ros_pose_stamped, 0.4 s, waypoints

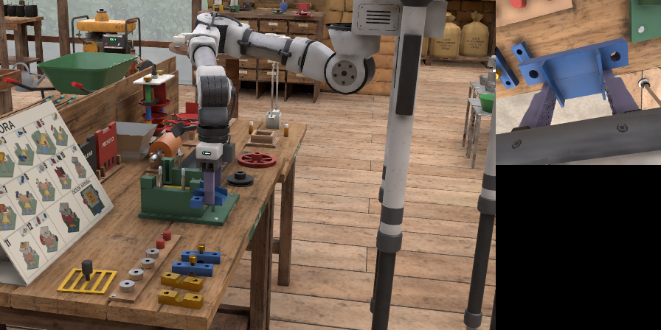R 503 306 916, 0 0 -100, 0 -100 0, 53. Base. Camera 191 1586 1399, 17 -94 -30, -98 -19 2
pose: {position: {x: 0.5034, y: 0.3060, z: 0.9162}, orientation: {x: -1.000, y: -0.002, z: 0.001, w: 0.002}}
gripper: {position: 0.0534}
base: {forward: 0.0000, left: 0.0000, turn_left: 0.000}

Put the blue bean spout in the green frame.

pose: {position: {x: 0.5068, y: 0.2480, z: 0.9410}, orientation: {x: -1.000, y: -0.003, z: 0.002, w: 0.001}}
gripper: {position: 0.0437}
base: {forward: 0.0001, left: 0.0000, turn_left: 0.000}
